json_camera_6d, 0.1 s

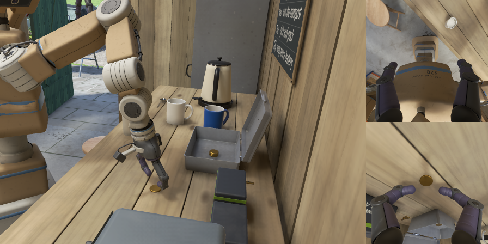R -75 160 818, 14 86 48, -57 -33 75, 45, tips 0 -31 130, 0 31 130. L -354 -370 1087, -6 93 36, 57 33 -75, 126, tips 0 75 146, 0 -74 147. Camera 1333, 6 -93 -36
{"right": {"position": [-0.075, 0.160, 0.818], "rotation": [-0.809, 0.383, -0.446, -0.571, -0.327, 0.753], "gripper": 0.045, "thumb": [0.000, -0.031, 0.130], "index": [0.000, 0.031, 0.130]}, "left": {"position": [-0.354, -0.370, 1.087], "rotation": [0.820, -0.161, 0.550, 0.570, 0.327, -0.754], "gripper": 0.126, "thumb": [0.000, 0.075, 0.146], "index": [0.000, -0.074, 0.147]}}

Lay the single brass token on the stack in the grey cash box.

{"right": {"position": [-0.075, 0.175, 0.824], "rotation": [-0.809, 0.383, -0.446, -0.570, -0.326, 0.754], "gripper": 0.045, "thumb": [0.000, -0.031, 0.130], "index": [0.000, 0.031, 0.130]}, "left": {"position": [-0.354, -0.370, 1.087], "rotation": [0.819, -0.160, 0.550, 0.570, 0.328, -0.753], "gripper": 0.126, "thumb": [0.000, 0.075, 0.146], "index": [0.000, -0.074, 0.147]}}
